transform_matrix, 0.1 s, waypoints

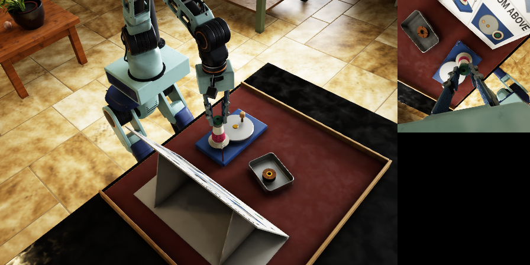R 498 -83 1078, 1 0 -100, -59 -81 -1, 27. Base. Camera 1051 -626 1853, -52 44 -73, 70 71 -8
matrix: 0.808 -0.589 0.005 0.498 -0.589 -0.808 0.003 -0.083 0.002 -0.006 -1.000 1.078; gripper: 0.027
base: 0.000 0.000 0.000

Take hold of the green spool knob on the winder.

matrix: 0.710 -0.704 0.006 0.498 -0.704 -0.710 0.003 -0.084 0.002 -0.006 -1.000 1.078; gripper: 0.021
